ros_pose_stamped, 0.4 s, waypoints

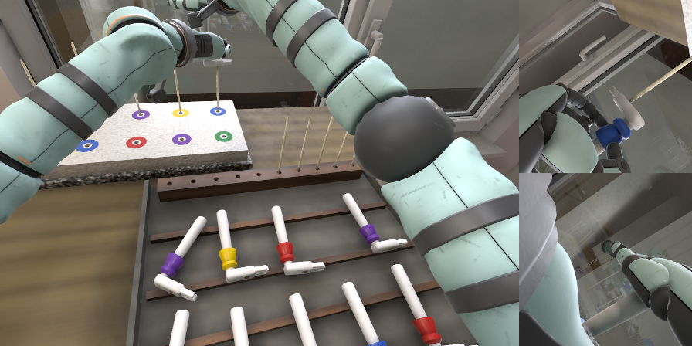R 840 -48 216, 44 2 -90, 82 41 41, 25, tips 46 87 63, 22 121 81, 3 129 86. L 827 -55 198, 97 2 -23, -2 100 -1, 10, tips 16 -23 90, 16 -54 92, 6 -38 53. Base. Head -14 23. Camera 285 -22 377, 67 -23 -70, -23 -97 9
right_pose: {position: {x: 0.8400, y: -0.0483, z: 0.2157}, orientation: {x: 0.528, y: 0.819, z: 0.131, w: 0.184}}
right_gripper: {position: 0.0250}
right_thumb: {thumb_x: 0.0464, thumb_y: 0.0872, thumb_z: 0.0625}
right_index: {index_x: 0.0221, index_y: 0.1210, index_z: 0.0812}
right_middle: {middle_x: 0.0032, middle_y: 0.1285, middle_z: 0.0861}
left_pose: {position: {x: 0.8270, y: -0.0546, z: 0.1977}, orientation: {x: -0.013, y: 0.783, z: 0.001, w: 0.621}}
left_gripper: {position: 0.0096}
left_thumb: {thumb_x: 0.0156, thumb_y: -0.0235, thumb_z: 0.0903}
left_index: {index_x: 0.0156, index_y: -0.0536, index_z: 0.0915}
left_middle: {middle_x: 0.0056, middle_y: -0.0377, middle_z: 0.0529}
base: {forward: 0.0000, left: 0.0000, turn_left: 0.000}
head: {pan: -0.248, tilt: 0.401}

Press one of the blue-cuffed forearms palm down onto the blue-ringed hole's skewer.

right_pose: {position: {x: 0.8464, y: -0.0501, z: 0.1936}, orientation: {x: 0.527, y: 0.820, z: 0.125, w: 0.183}}
right_gripper: {position: 0.0242}
right_thumb: {thumb_x: 0.0469, thumb_y: 0.0870, thumb_z: 0.0627}
right_index: {index_x: 0.0226, index_y: 0.1197, index_z: 0.0818}
right_middle: {middle_x: 0.0032, middle_y: 0.1281, middle_z: 0.0867}
left_pose: {position: {x: 0.8299, y: -0.0547, z: 0.1968}, orientation: {x: -0.014, y: 0.786, z: 0.002, w: 0.618}}
left_gripper: {position: 0.0000}
left_thumb: {thumb_x: 0.0153, thumb_y: -0.0292, thumb_z: 0.0874}
left_index: {index_x: 0.0158, index_y: -0.0453, index_z: 0.0877}
left_middle: {middle_x: 0.0056, middle_y: -0.0375, middle_z: 0.0533}
base: {forward: 0.0003, left: -0.0002, turn_left: 0.001}
head: {pan: -0.246, tilt: 0.401}
